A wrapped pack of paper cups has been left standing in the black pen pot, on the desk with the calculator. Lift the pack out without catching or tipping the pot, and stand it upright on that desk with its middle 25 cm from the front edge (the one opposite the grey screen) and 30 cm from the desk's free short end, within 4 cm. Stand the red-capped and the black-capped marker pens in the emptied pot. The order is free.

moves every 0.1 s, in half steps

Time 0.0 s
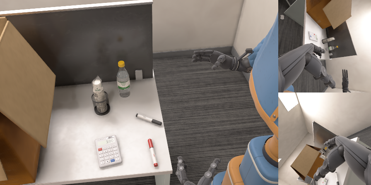C544 R565688494419483444443498582096t517487622i529606624m506607625r482607621e645632491 L537689365528489595585457470096t517513622i529394624m506393625r482393621e613649310

R501498499 L501498499
hold
Rr501490501
Rr504458495
Rr505437468
Rr504447448
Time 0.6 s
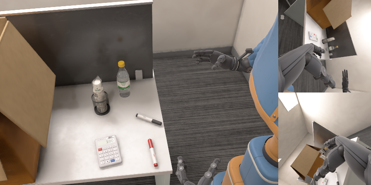C544 R565688494419483444443498582096t517487622i529606624m506607625r486565615e645632491 L537689365528489595585457470096t517513622i529394624m506393625r482393621e613649310

Rr501475453
hold
Rr500500492
Rr500500497
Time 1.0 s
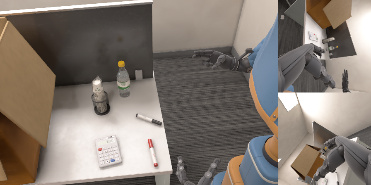C544 R565688494419483444443498582096t517487622i529606624m506607625r487540568e645632491 L537689365528489595585457470096t517513622i529394624m506393625r482393621e613649310

R501502499 L501502499
R501512499e500514500 L501512499e502516507
R501524499e501528501 L500524500e502532510
R500536500e500538500 L501538501e502542510
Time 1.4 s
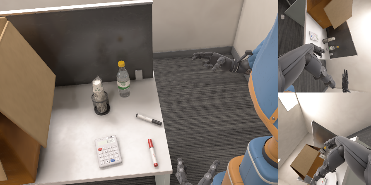C544 R565692493419483444443498582096t517487622i529606624m506607625r487540567e645635491 L537693365528489595585457470096t517513622i529394624m506393625r482393621e613652312

R501546501e494546497 L501546499e496542510
R501548499e491548495 L501550499e495542509
R501542499e496544496 L501544499e497542506
R501538499e500540500 L501538499e502542504
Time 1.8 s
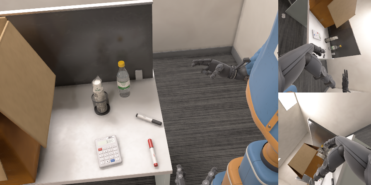C544 R565702494419483444443498582096t517487622i529606624m506607625r487540567e644645490 L537703365528489595585457470096t517513622i529394624m506393625r482393621e612662314

R501536499e500540500 L503536500e502542504
R501538499e500538500 L503538500e502540504
R500538500e499538501 L501538499e500542503
R500538500e497540500 L501540499e500542503
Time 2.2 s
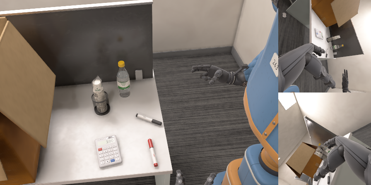C544 R565711494419483444443498582096t517487622i529606624m506607625r487540567e643654490 L537712365528489595585457470096t517513622i529394624m506393625r482393621e612671314

R501536499e500538500 L500538500e500542503
R501538499e500540500 L500538500e500542503
R503540500e499540499 L501538499e502544504
R503536500e500538500 L501536499e503542506
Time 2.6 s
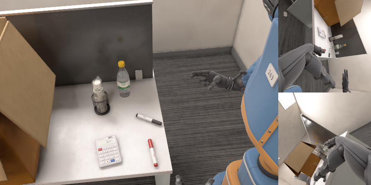C544 R565720494419483444443498582096t517487622i529606624m506607625r487540567e643663490 L537721365528489595585457470096t517513622i529394624m506393625r482393621e612680315

R501526499e507530504 L500528500e506542503
R500514500e509520505 L501514499e507530501
hold
hold
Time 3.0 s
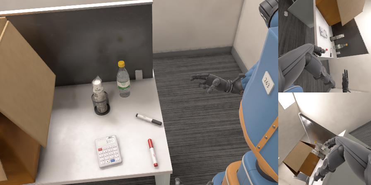C544 R565724494419483444443498582096t517487622i529606624m506607625r487540567e644667491 L537725365528489595585457470096t517513622i529394624m506393625r482393621e614687316

hold
hold
hold
Re505506486
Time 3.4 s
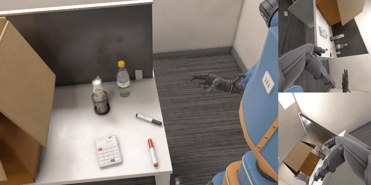C544 R565724494419483444443498582096t517487622i529606624m506607625r487540567e644667491 L537725365528489595585457470096t517513622i529394624m506393625r482393621e613687316

R501498499e513510471
Re514512464
Re512514463
Re510514463
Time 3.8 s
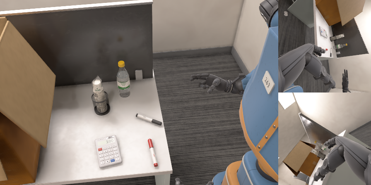C544 R565724494419483444443498582096t517487622i529606623m506607625r487540567e647670484 L537725365528489595585457470096t517513622i529394624m506393625r482393621e613686316

Re507514463
Rt500501500e502514462
R489496498501502496500t500506502i499494501m500494500
R470490497504504490500t500511502i499489501m500488500e512498484
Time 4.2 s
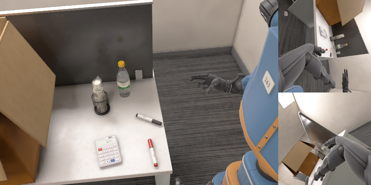C544 R562724493418485444444498583096t517490623i529602624m506604625r487540567e648672477 L537725365528489595585457470096t517513622i529394624m506393625r482393621e613686316

R443482497506508484500t500507502i499493501m500488500e519494485
R418474492509512476500t500504500i500495500m500495500
R403468490511514470500t500503499i500497500m500497500
R399464489511514467500
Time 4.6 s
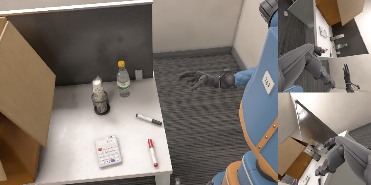C544 R544719492413505451451503587080t517498624i528594625m506595625r487540567e652671473 L537725365528489595585457470096t517513622i529394623m506393625r482393621e613687316

R398464488511514467500t499500500i500499500
R398464488511514467500t500506501i500497500m500496500r500500499
R398466488511514467500t500501500i500501500m500499500r500500501
R396466489513516468500i500501500m500501500r500500501e429544459
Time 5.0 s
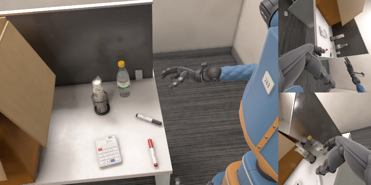C544 R521713490413530461461506592075t517501624i528593625m506592625r487540567e645677467 L537725365528489595585457470096t517513622i529394624m506393625r482393621e613687316

R396466489513516468500m500502500e410546462
R396466489511514467500e394542471
R396468486511514467500r500500499e384532497
R396468489511514467500e374518526
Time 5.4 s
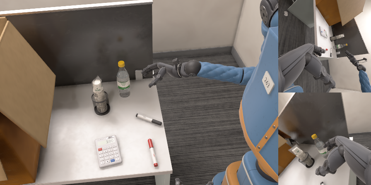C544 R497707488420554475474506596078t517500623i528594625m506594625r487540567e623685462 L537725365528489595585457470096t517513622i529394624m506393625r482393621e613687316

R398468491511514467500e363504546
R398468491511514467500e353490545
R398468491511516467500e346478517
R398468491511514467500e344468487
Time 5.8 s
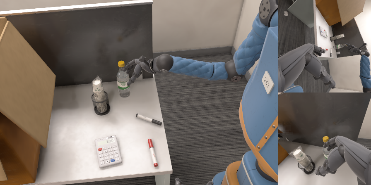C544 R474701487433574488486503599078t517500623i528594625m506594625r487540566e591684470 L537725365528489595585457470096t517513622i529394624m506393625r482393621e614687316

R415470490509510473500e369462478
R439476493506508481500
R466484496504506490500
hold
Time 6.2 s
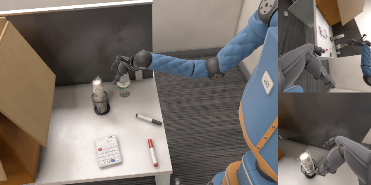C544 R462698486443582495492500600078t517500623i528594625m506594625r487540566e570677466 L537725365528489595585457470096t517513622i529394624m506393625r482393621e614687316

hold
hold
hold
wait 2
R504494501
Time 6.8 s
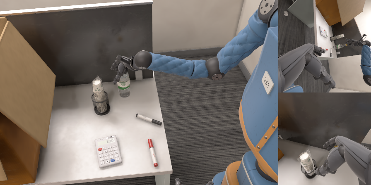C544 R463698486443582495492500600078t517500623i528594625m506594625r487540566e569677465 L537725365528489595585457470096t517513622i529394624m506393625r482393621e614687316

hold
R503496500
hold
hold
R490510496501500499500
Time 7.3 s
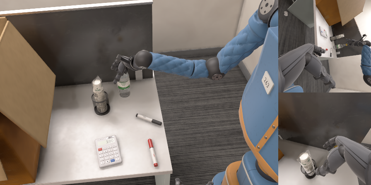C544 R463698486443582495492500600078t517500623i528594625m506594625r487540566e570677465 L537725365528489595585457470096t517513622i529394624m506393625r482393621e614687316

R473526494e476486508
R456542492e462474512
R444552493
R442554493
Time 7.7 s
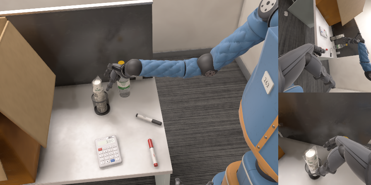C544 R453707485443582495492500600078t517500623i528594625m506594625r487540566e562672466 L537725365528489595585457470096t517513622i529394623m506393625r482393621e614686316

R443552491
R452542494
R464532495
R477520495
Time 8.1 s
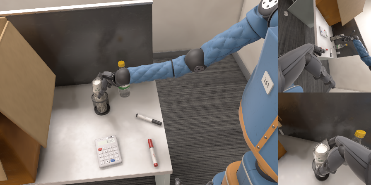C544 R442718484443582495492500600078t517500623i528594625m506594625r487540566e549662461 L537725365528489595585457470096t517513622i529394624m506393625r482393621e614687316

R487510496
hold
hold
hold
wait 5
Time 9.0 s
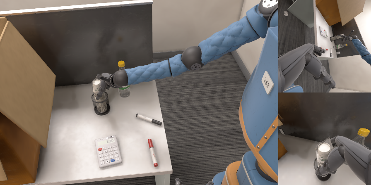C544 R440719484443582495492500600078t517500623i528594625m506594625r487540566e545658459 L537725365528489595585457470096t517513622i529394624m506393625r482393621e614687316

R504494498
hold
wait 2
Rt500506500i500496500m500495500
hold
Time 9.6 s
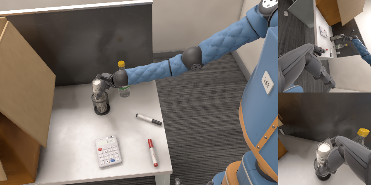C544 R440719484443582495492500600078t517500623i528594625m506594625r487540566e545658460 L537725365528489595585457470096t517513622i529394623m506393625r482393621e614687316

Rt500506500i500496500m500495500
Rt500505500i500496500m500495500
Rt500505500i500495500m500495500
Rt500505500m500495500
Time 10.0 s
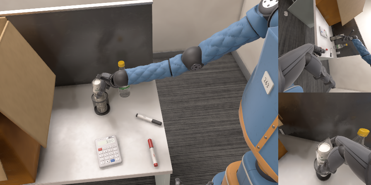C544 R440719484443582495492500600063t517508623i527588625m506586625r487540566e545658460 L537725365528489595585457470096t517513622i529394624m506393625r482393621e614687316

Rt500505500i500495500m500495500
Rt500504500i500495500m500495500
Rt500504500i500495500m500495500
Rt500504500i500495500m500495500
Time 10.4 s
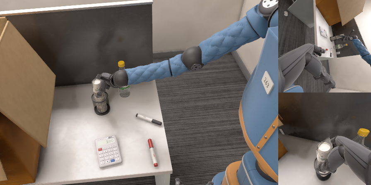C544 R440719484443582495492500600052t517513623i527582625m506580625r487540566e545658460 L537725365528489595585457470096t517513622i529394624m506393625r482393621e614687316

Rt500504500i500495500m500495500
Rt500504500i500495500m500495500
Rt500499500i500495500m500500499
Ri500495500m500501500
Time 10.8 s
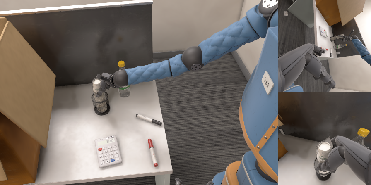C544 R440719484443582495492500600046t517514624i526576625m506577625r487540566e545658460 L537725365528489595585457470096t517513622i529394624m506393625r482393621e614687316

Ri500495500
Rt500507500i500499500m500497500
Rt501513499i500497499m500494499r500500497
Rt501518498i500495499m500492498
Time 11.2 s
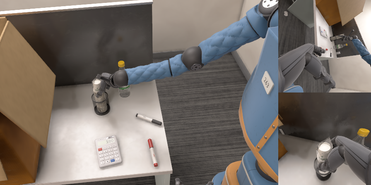C544 R440719484443582495492500600044t517515624i526575625m506577625r487540566e545658460 L537725365528489595585457470096t517513622i529394623m506393625r482393621e614687316

R503492500t501515498r500500497
R503482500t501515498i499492499m500491498r500500497
R503468500r500500497
R503450500r500500497
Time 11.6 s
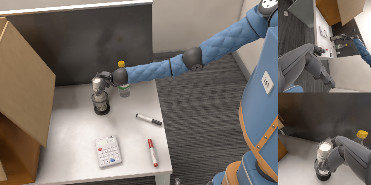C544 R440715483443582495492500600043t517516624i526574625m506576625r487540562e547659460 L537725365528489595585457470096t517513622i529394623m506393625r482393621e614687316

R504436501
R503426500m500492498r500501497
R503420497
R503416494e498496511
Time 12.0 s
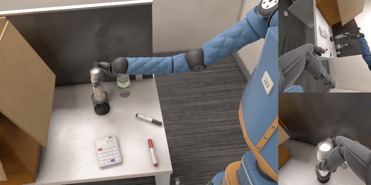C544 R441700483443582495492500600043t517516624i526574625m506576625r487541558e549662462 L537725365528489595585457470096t517513622i529394623m506393625r482393621e614687316

R505424477r500501498e495492514
R505440453e493492502
R505462429e491492489
R507482409501498501500e492496471
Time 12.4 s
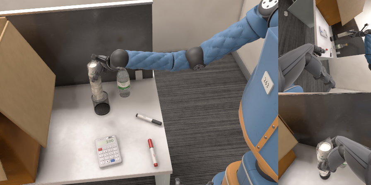C544 R441688474443582495492500600043t517516624i526574625m506576625r487542557e548661462 L537725365528489595585457470096t517513622i529394623m506393625r482393621e614687316

R510502406e497500456
R510516409500500500500e496500451
R508538426
R506560449
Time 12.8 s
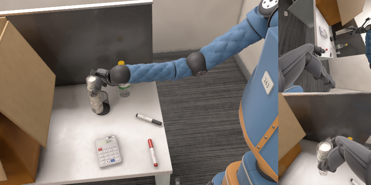C544 R442692455443582496491499600043t517516624i526574625m506576625r487542556e548661453 L537725365528489595585457470096t517513622i529394624m506393625r482393621e614687316

R504566471
R504554487 L501498501
R504532498
hold
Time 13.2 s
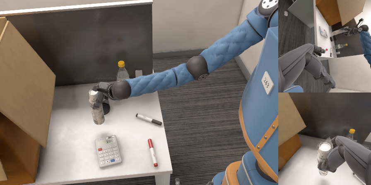C544 R443704451443582496491499600043t517516624i526574625m506576625r487542556e548662449 L537725365528489595585457470096t517513622i529394624m506393625r482393621e614687316

hold
R501496501
hold
hold
hold
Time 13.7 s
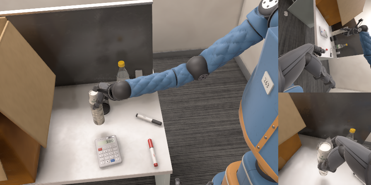C544 R443705451443582495491499600043t517516624i526574625m506576625r487542556e548662449 L537725365528489595585457470096t517513622i529394623m506393625r482393621e614687316

R503512500
R504528501
R504544501
R501550501499500501500
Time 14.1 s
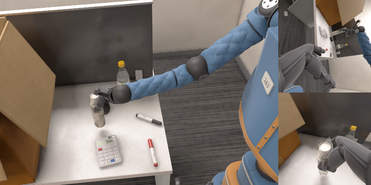C544 R443711451443582495491499600043t517516624i526574625m506576625r487542556e548661448 L537725365528489595585457470096t517513622i529394624m506393625r482393621e614687316

R501544501
R503530500
R504516498
R503508500
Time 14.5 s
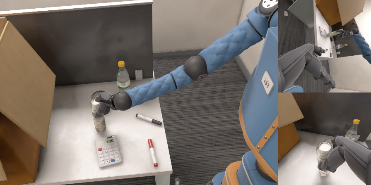C544 R443719451442582495491500600043t517516624i526574625m506576625r487542556e546659446 L537725365528489595585457470096t517513622i529394624m506393625r482393621e614687316

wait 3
Rt501508499i500496499m500496499
Rt501500500i500499500m500499500
Rt500499500i500501500m500501500
Rt500499500i500502500m500502500
Rt500499500i500503500m500503500
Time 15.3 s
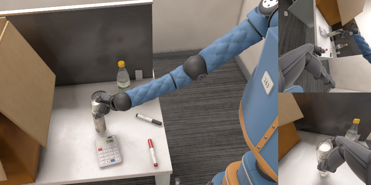C544 R443720451443582495491500600047t517513624i526576625m506578625r487542556e546658445 L537725365528489595585457470096t517513622i529394623m506393625r482393621e614687316

Rt500498500i500503500m500503500
Rt500492500i501509500m500508500r500499504
Rt500488500i501514500m500512500r500498506
Rt500491500r500499508
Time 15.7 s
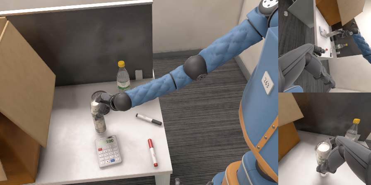C544 R443720451443582495491500600066t517505624i527587625m506588625r487540561e546658445 L537725365528489595585457470096t517513622i529394624m506393625r482393621e614687316

hold
Rr500500504
hold
R507492501
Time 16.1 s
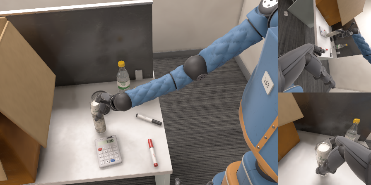C544 R443720451443582495491500600072t517502624i528591625m506591625r487540566e546658445 L537725365528489595585457470096t517513622i529394623m506393625r482393621e614687316

R516484501r500500501
R528474502
R541460502
R551450506
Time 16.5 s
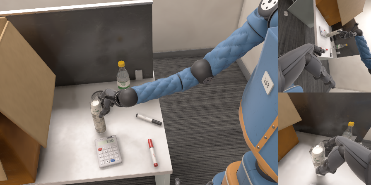C544 R449713452443582495491500600072t517502624i528591625m506591625r487540567e553667450 L537725365528489595585457470096t517513622i529394624m506393625r482393621e614687316

R560442509e545536549
R561442507e533522565
R551454503e519510553
R534470501e511504529
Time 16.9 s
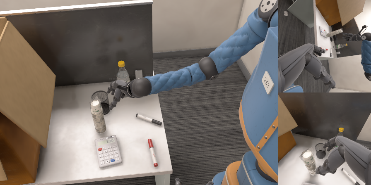C544 R460703453442582495491500600072t517502624i528591625m506591625r487540567e562673461 L537725365528489595585457470096t517513622i529394623m506393625r482393621e614687316

R514484499
hold
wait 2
R503496500
hold
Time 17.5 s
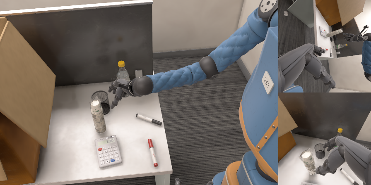C544 R462702453443582495491500600072t517502624i528591625m506591625r487540567e562673463 L537725365528489595585457470096t517513622i529394624m506393625r482393621e614686316

Ri500501500m500498500
Rt500496500i501505500m500483494
Rt500490499i501510500m500465480
Rt500487498i501512499m500458459
Rt500489498i501509499m500471458
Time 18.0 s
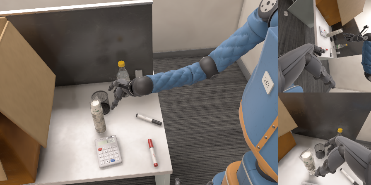C544 R462702453443582495491500600069t517494623i529601625m506556604r487540567e562673463 L537725365528489595585457470096t517513622i529394624m506393625r482393621e614686316

hold
hold
Rm500499496
hold
R503498500t500509502i500498501
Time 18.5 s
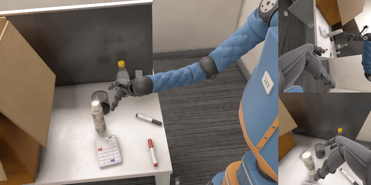C544 R462702453443582495491500600070t517487622i529604624m506544575r487540567e562673463 L537725365528489595585457470096t517513622i529394624m506393625r482393621e614686316

R507502498499494499500t500514502i499492501
R515508495500486497500t500517502i499488501
R525516493500476497500t500513500i499488500
R532526489500468497500t500511500i499490500
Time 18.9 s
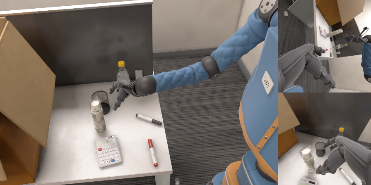C544 R465704451445583489481500598047t517504624i528592625m506544575r487540567e566675466 L537725365528489595585457470096t517513622i529394624m506393625r482393621e614686316

R535530486498462496500t500512500i499490500
R535530486498462496500t500509500i499489500
R535530486498462496500t500505500i499490500
R533530484498462496500i500496500e529498551
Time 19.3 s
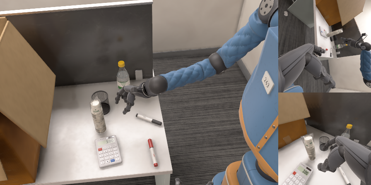C544 R472711447453584474454502589030t517515624i526579625m506544575r487540567e575677476 L537725365528489595585457470096t517513622i529394624m506393625r482393621e614686316

R535528486498462496500i500496500
R535528486498462496500t500501500
R535530486500462494500t500499500
R533530484500462494500t500504500i499494499m500500499r500500499
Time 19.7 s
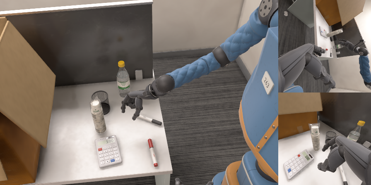C544 R480718444466586461431505572028t517515624i526576625m506544575r487540567e581675486 L537725365528489595585457470096t517513622i529394623m506393625r482393621e614687316

R533530484498462496500t500502500i500499500m500500501r500499500
R533530484497462494500m500500501r500500501
R533530484497462494500r500500501
R532528486498462496500
